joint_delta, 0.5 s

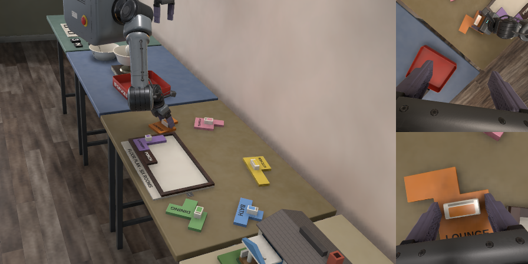R joints -26 39 -44 119 30 -54 -151, 257 -200 35, 45 0 -89, 0 -100 0, 74. L joints 131 10 -97 114 -65 38 -51, 321 -47 503, -4 -8 -100, -96 -29 6, 94. Torso joints 670. Base. Camera -896 -1687 1091, 58 63 -51, 77 -64 9

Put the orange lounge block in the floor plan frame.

R503497501492493503505462
